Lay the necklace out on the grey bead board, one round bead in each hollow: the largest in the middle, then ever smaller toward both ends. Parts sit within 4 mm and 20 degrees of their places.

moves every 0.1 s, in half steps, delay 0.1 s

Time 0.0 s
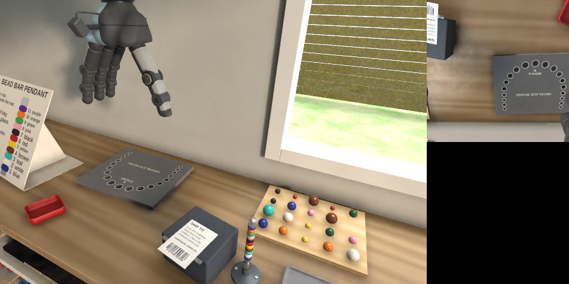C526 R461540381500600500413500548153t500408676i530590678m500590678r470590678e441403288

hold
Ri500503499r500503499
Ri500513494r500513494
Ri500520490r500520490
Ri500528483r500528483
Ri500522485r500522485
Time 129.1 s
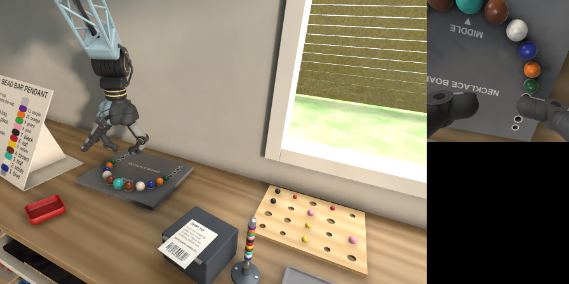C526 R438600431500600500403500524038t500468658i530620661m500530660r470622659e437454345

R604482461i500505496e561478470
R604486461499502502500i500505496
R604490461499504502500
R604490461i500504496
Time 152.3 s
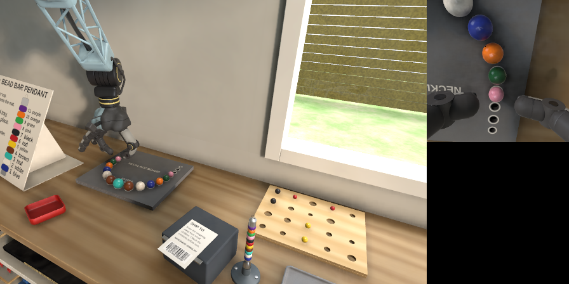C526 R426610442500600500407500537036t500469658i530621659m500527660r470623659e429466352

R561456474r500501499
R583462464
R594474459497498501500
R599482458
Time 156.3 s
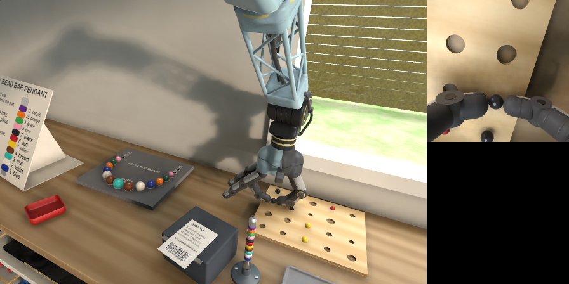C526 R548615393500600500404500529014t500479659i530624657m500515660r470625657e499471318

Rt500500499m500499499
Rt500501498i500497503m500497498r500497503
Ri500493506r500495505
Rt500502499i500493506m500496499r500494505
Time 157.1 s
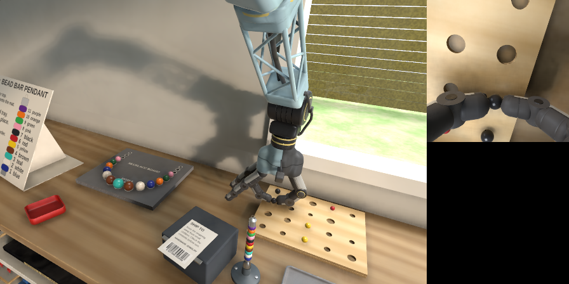C526 R548614393500600500404500529011t500479658i530616664m500513660r470617663e499471318

R498472499r500495504
R500466500
R500464500
R500466500
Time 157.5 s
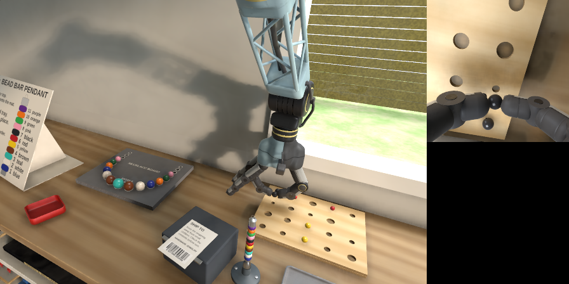C526 R548608393500600500404500529011t500479658i530614666m500513660r470612667e498467317

R500472500m500497498r500501499
R498484499
hold
Rr500499500
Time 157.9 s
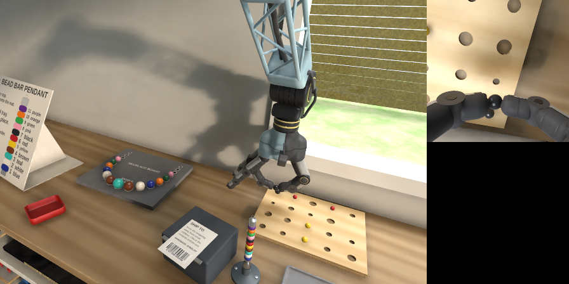C526 R548604393500600500404500529011t500479658i530614666m500513660r470612667e497464315

hold
R497500501
R488498504
R474494508
R454488514
R435484521
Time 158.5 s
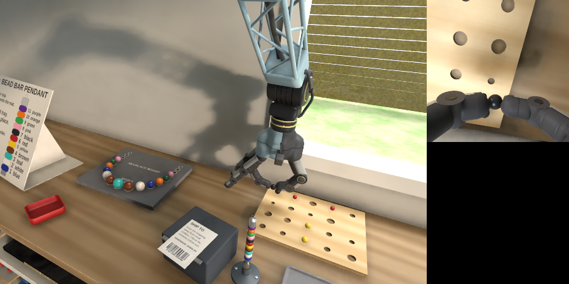C526 R546603394500600500404500529011t500479658i530614666m500513660r470611667e496463316

R414482529501498503500
R401478535e451466522
R396478539e445470527
R394482545501500503500e447476528
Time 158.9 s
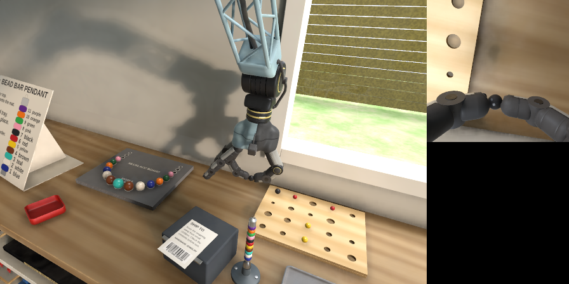C526 R529600399499600500404499528011t500479658i530614666m500513660r470611667e488456319

R396488546
R400492548500500504500
R397498552
R396504553501500503500
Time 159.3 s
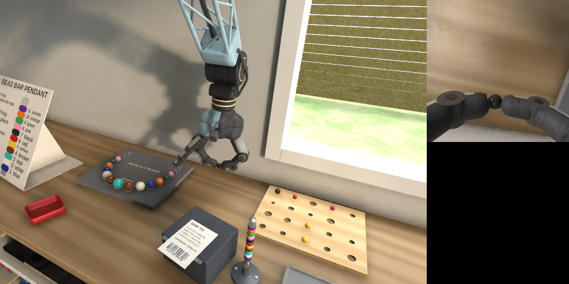C526 R510597408498600501404498529011t500479658i530614666m500513660r470611667e477452325

R399512553501500503500
R406514550
R422516543501500503500
R436514535
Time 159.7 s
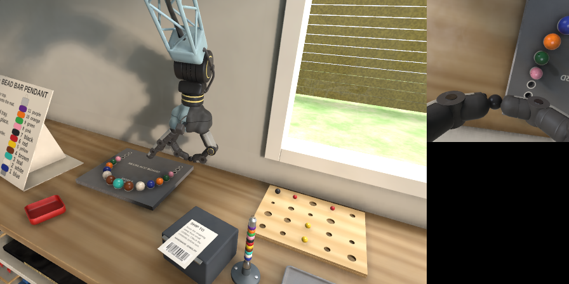C526 R487599420496600501404496529011t500479658i530614666m500513660r470611667e468454333

R455510524
R469504516502500501500
R486502508
hold
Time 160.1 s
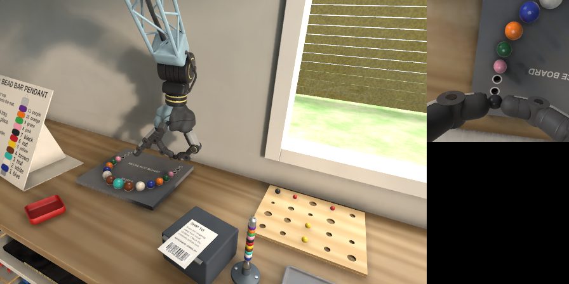C526 R476601426495600501404495529011t500479658i530614666m500513660r470611667e463457337

hold
hold
R499512497
R499526497
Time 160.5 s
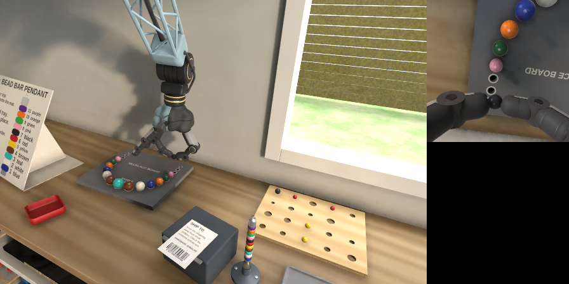C526 R476601426495600501404495529011t500479658i530614666m500513660r470611667e463457337

R499538497
R499540497
R499536497
R500532500
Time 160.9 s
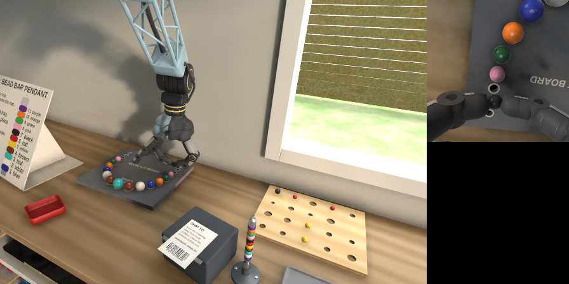C526 R476609426495600501404495529011t500479658i530614666m500513660r470611667e464461339

R500524500
R500516500
hold
hold
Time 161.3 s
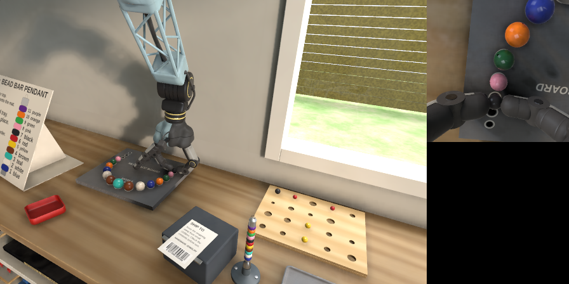C526 R476613426495600501404495529011t500479658i530614666m500513660r470611667e464465341

R500500500
hold
Rt500501500
R500502500m500499500
Rt500499500m500501500
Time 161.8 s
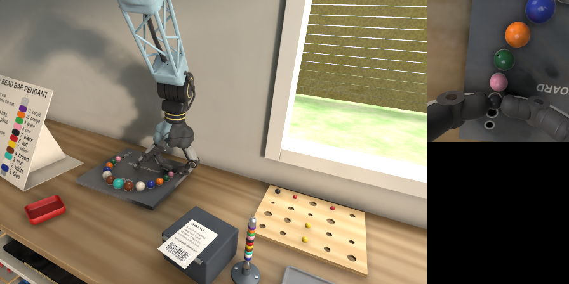C526 R476613426495600501404495529011t500479658i530614666m500513660r470611667e464465341

hold
Rt500499500m500501500
Rt500498500m500501500
Rt500496500m500503500
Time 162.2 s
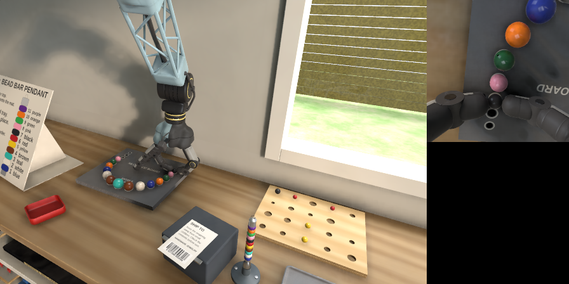C526 R476614426495600501404495529013t500478658i530614666m500515660r470611667e464465341

Rt500493500i500503497m500509500r500504497
Rt500491500i500507495m500511499r500509494
R501490498t500491501i500508493m500510500r500510493
R501476498t500492501i500507494r500509493
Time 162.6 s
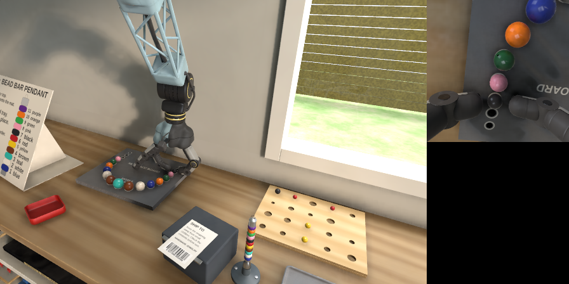C526 R476614426495600501404495529029t500471658i530618662m500523660r470617663e464465341

R504460498t500497500i500505496
R512450491t500501499r500503497
R538450477t500504499r500502498
R565456460
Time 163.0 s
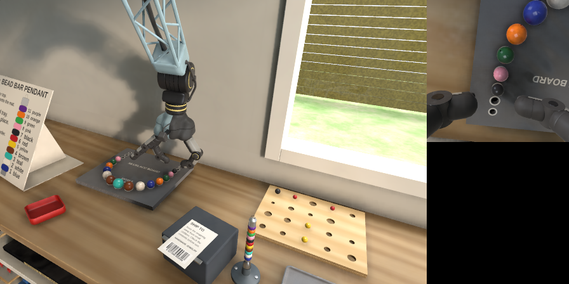C526 R477607425495600502404495529037t500467658i530625657m500527660r470623658e464460338

R588466446500502500500
R595474441
R598482441e545480457
R600484442
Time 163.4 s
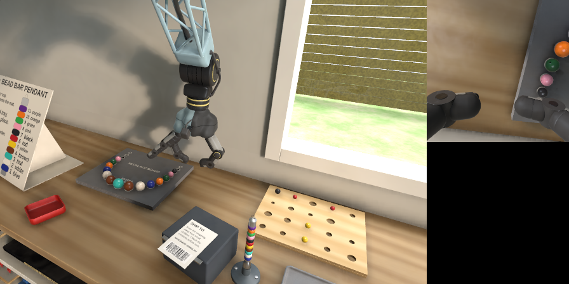C526 R495599413495600502405495530034t500470657i530625657m500527660r470624657e473453329

R601488440
R600490437
R600496437
R599498439
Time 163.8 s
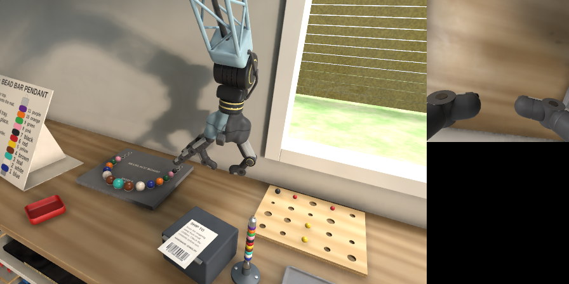C526 R516596401495600502405494530034t500470657i530625657m500527660r470624657e483451320

R599504439
R601508440
R600512442
R598512441501500498500
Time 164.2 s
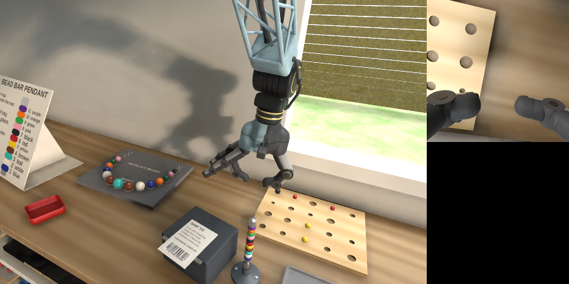C526 R537597388495600502405494530034t500470657i530624657m500527660r470624657e493452311

R595514441
R591516444
R580516451
R566512461
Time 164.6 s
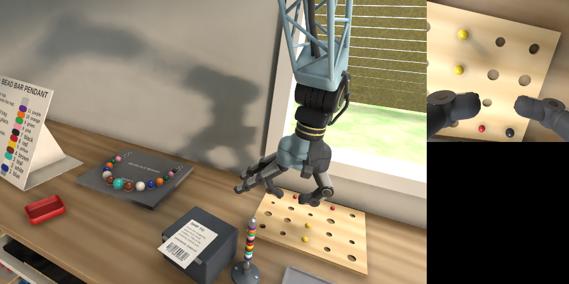C526 R556600376495600502405495529034t500470657i530624657m500527660r470624657e503457303

R546510472
R530506481
hold
R504500498
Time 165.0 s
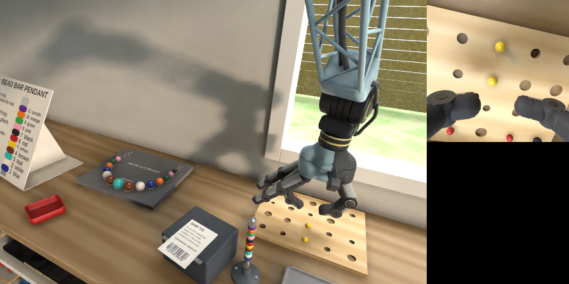C526 R564602371495600502405495529034t500470657i530624657m500527660r470624657e509461299

hold
hold
R500514500t500502501m500496500
R500528500t500504501m500495500
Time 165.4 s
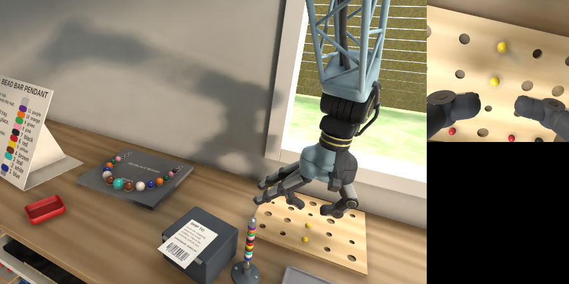C526 R565602370495600502405495529034t500470657i530624657m500527660r470624657e509461299

R499540502t500504500m500495500
R501542503t500504500m500495500
R500540500t500503500m500495500
R500532500t500503500m500495500
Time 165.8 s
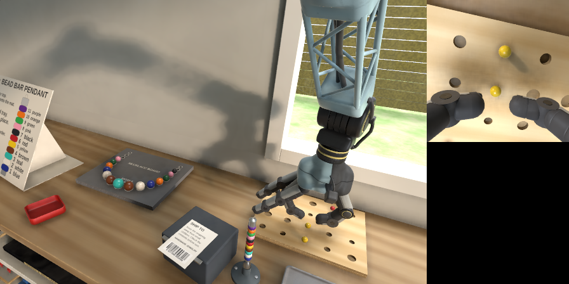C526 R565611370495600502405495529024t500474658i530624657m500521660r470624657e510466301

R500520500t500504500m500495500
R498512499t500504500m500495500
R500506500t500504500m500495500
Rt500504499m500495500
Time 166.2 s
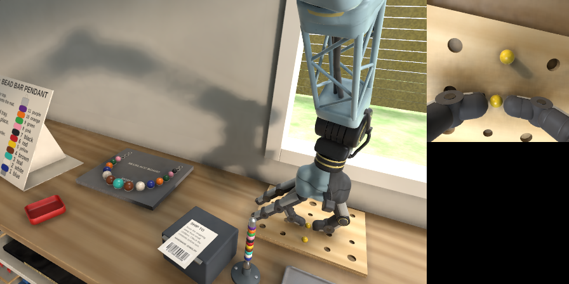C526 R565615370495600502405495529014t500478659i530624657m500515660r470624657e511470301

Rt500504500m500495500
Rt500505500m500500499
Rt500501500m500501500
Rt500501499i500499501m500496498r500498502
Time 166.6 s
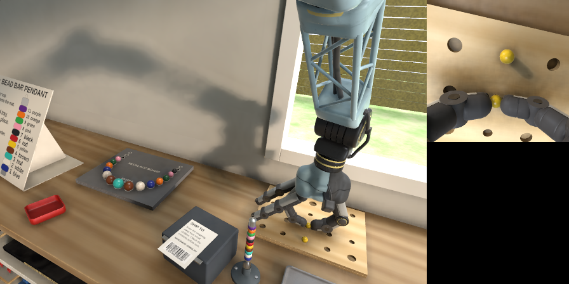C526 R565615370495600502405495529008t500482659i530624657m500513661r470624657e511470301

Ri500496503r500495505
Ri500495505m500494498r500493506
R500496500t500501499i500495504m500496499r500493506
R500490500i500493505r500496503
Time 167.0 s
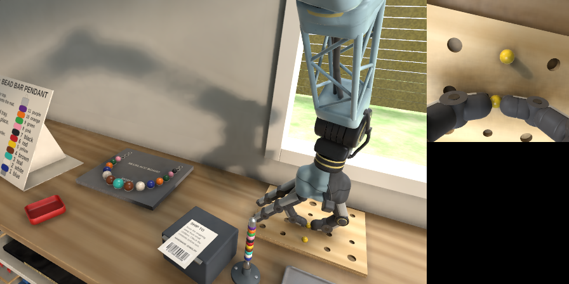C526 R565615370495600502405495529008t500481658i530620661m500512660r470619662e511470301

R500480500i500494505r500496503
R500472500t500502499i500494504
R500466500i500495503m500496499r500497502e488476500
R498464499i500498501m500496498r500497502
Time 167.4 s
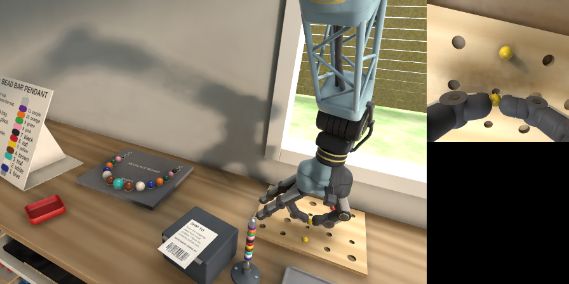C526 R565610370495600502405495529007t500482658i530613666m500511660r470615665e511467301

R497466501i500499501r500497502
R498472499
hold
R500494500
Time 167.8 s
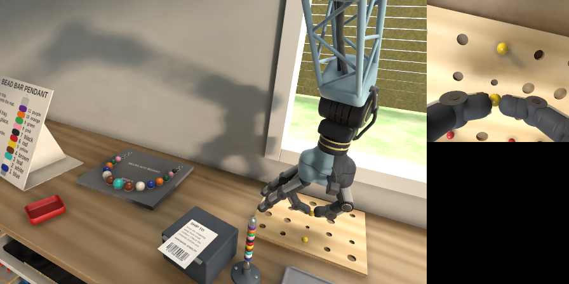C526 R565604370495600502405495529007t500482658i530611668m500511661r470612667e509462300

R500500500
hold
R499500502
R489498507
R477496514
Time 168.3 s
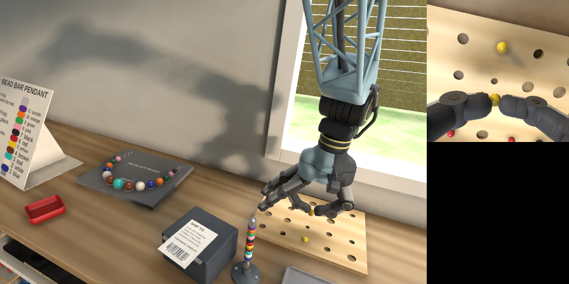C526 R565604371495600502405495529007t500481658i530611668m500511661r470612667e508462300

R457490528
R443488540
R423486551
R411482560
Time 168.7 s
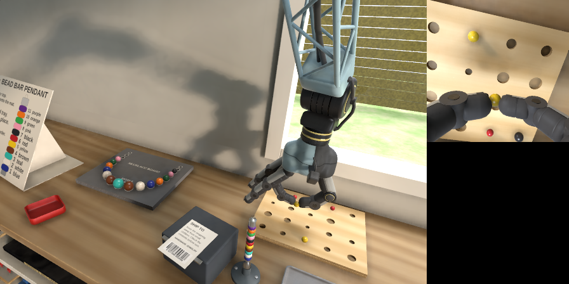C526 R555602377495600502405495529007t500481658i530611668m500511661r470612667e505459303

R404480563
R403482565
R403484565499500502500
R403486565
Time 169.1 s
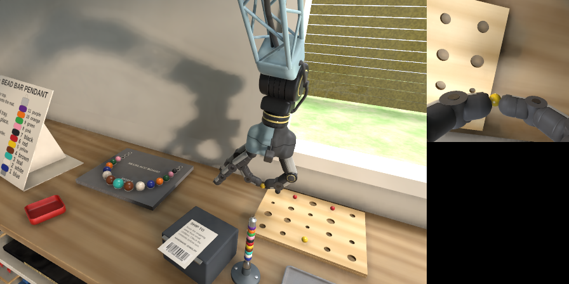C526 R536598391496600502405495530007t500481658i530611668m500511661r470612667e495454311

R403488565
R403492565
R402496567
R402502567
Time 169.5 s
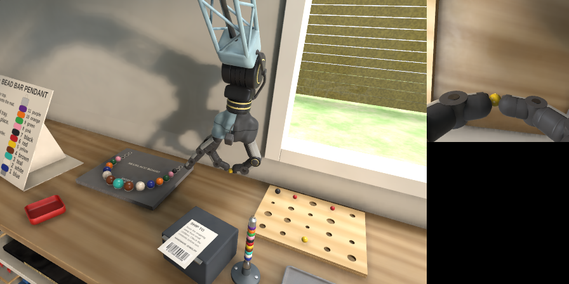C526 R516596404495600502405495530007t500481658i530611668m500511661r470612667e485453320

R403506565
R405510566
R408514565
R410516562e445524546
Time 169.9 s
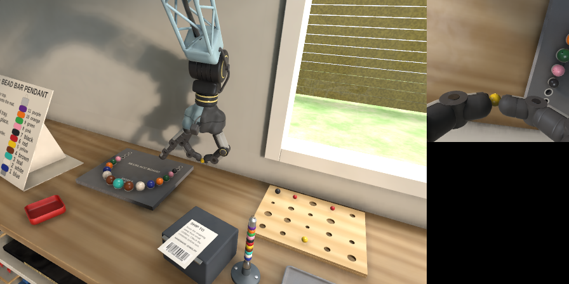C526 R498597417495600501405495530007t500481658i530611668m500511661r470612667e475455329

R422514553
R438512544
R458510530
R471506520
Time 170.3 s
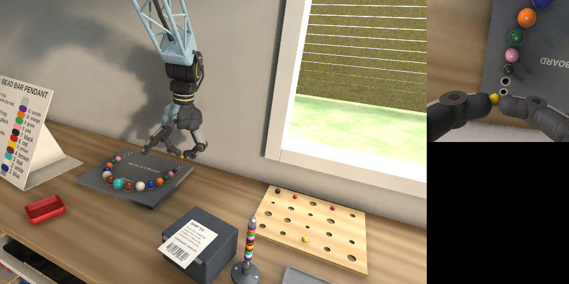C526 R482600428495600501405495530007t500481658i530611668m500511661r470612667e465460338

R485502509
hold
hold
hold
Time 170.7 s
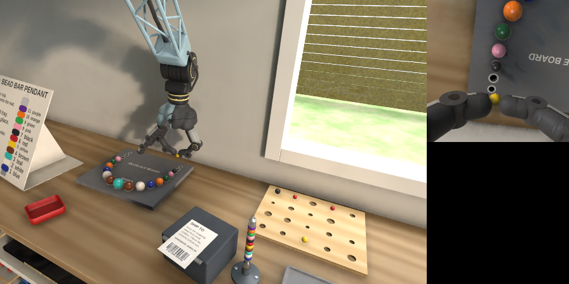C526 R478601431495600502405495529007t500481658i530611668m500511661r470612667e463461340

R499510497
R499524497
R500536496
R499538497
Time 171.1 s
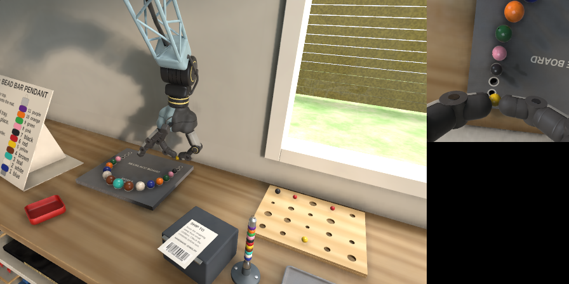C526 R478604431495600502405495529007t500481658i530611668m500511661r470612667e463462340

R499534497
R500530500
R500524500
R500516500
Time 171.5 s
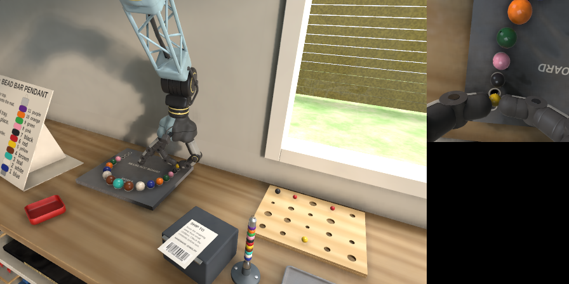C526 R478612430495600501405495529007t500481658i530611668m500511661r470612667e464467342

hold
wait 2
R501502498t500501499m500498499
Rt500501500m500499500
Rt500499500m500501500
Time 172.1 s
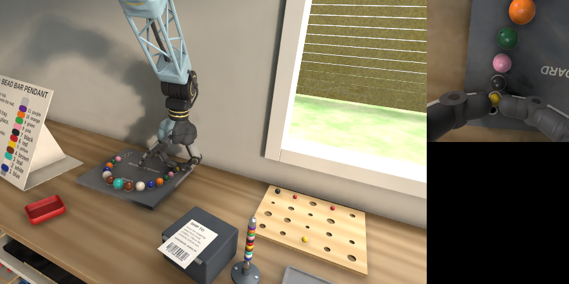C526 R478613430495600502405495529007t500481658i530611668m500511661r470612667e464468342

Rm500501500
Rt500498500m500502500
Rt500498500m500502500
Rt500495500i500501499m500506500r500501499
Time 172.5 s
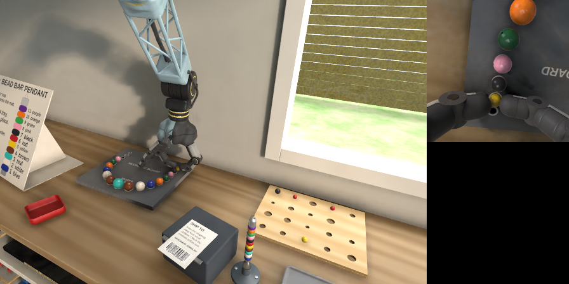C526 R478613430495600502405495529009t500481658i530611668m500512661r470612667e464468342

R500498500t500492500i500507495m500510500r500507495
R500490500t500490501i500510492m500512500r500510493
R500478500t500493500i500510492r500510492
R501464498i500507494m500505499
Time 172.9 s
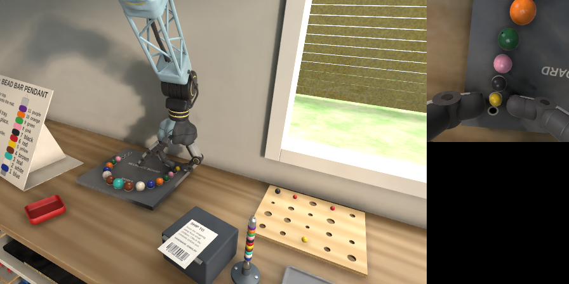C526 R478613430495600502405495529024t500474658i530616664m500521661r470617663e464468342

R507454493t500500499i500505496r500504496
R524452473500502500500
R546456453503502499500
R566464435506500499500
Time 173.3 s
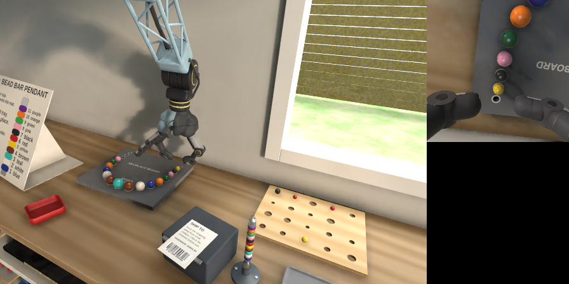C526 R480604428495600502405495530032t500471658i530624657m500526660r470624658e465461339

R576472427506500499500
R584480429504502500500
R589484435504502500500
R595488441507500500500
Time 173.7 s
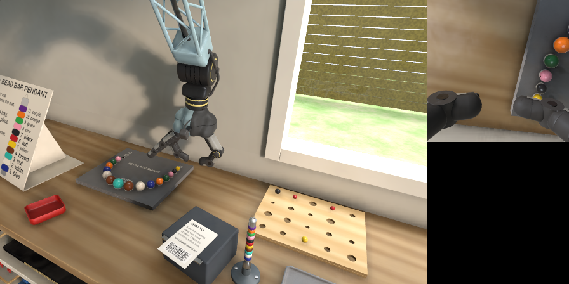C526 R495598414496600506405494530032t500471657i530624657m500526660r470624657e473450327

R596490447507500500500
R599494453506502499500
R602500457506502499500
R605506464507500500500
